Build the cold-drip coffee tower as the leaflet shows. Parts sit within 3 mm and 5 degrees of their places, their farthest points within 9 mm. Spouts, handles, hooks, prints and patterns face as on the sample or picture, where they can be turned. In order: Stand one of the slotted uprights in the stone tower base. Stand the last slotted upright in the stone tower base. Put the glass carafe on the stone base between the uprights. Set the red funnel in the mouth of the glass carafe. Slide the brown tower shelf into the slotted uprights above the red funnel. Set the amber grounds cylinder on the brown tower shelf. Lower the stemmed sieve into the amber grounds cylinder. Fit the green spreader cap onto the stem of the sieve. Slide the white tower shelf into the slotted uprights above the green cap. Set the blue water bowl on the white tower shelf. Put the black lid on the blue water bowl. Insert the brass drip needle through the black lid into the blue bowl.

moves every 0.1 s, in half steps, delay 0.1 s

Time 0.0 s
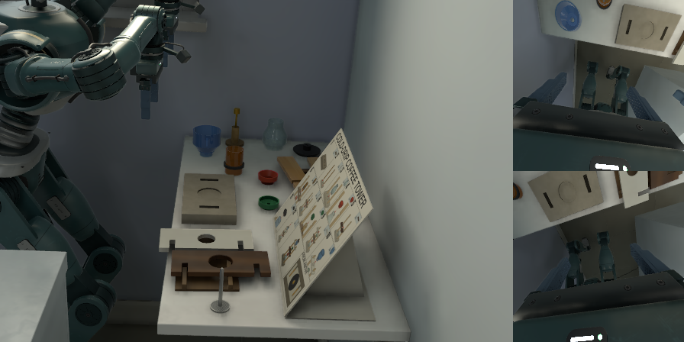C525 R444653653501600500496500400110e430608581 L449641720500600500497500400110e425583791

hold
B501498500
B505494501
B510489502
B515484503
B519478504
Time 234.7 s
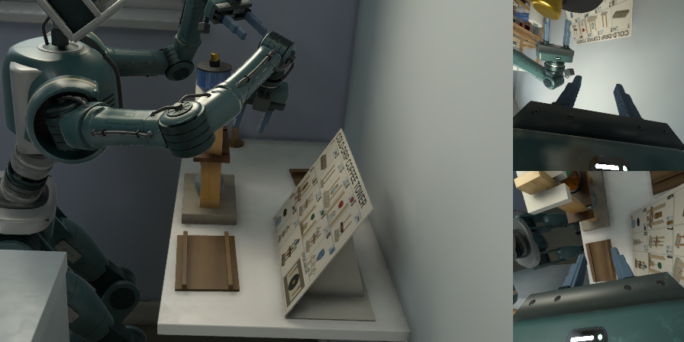C525 R503648622479592532598519510045e476620546 L507609672565542437570499571060e452649743

done
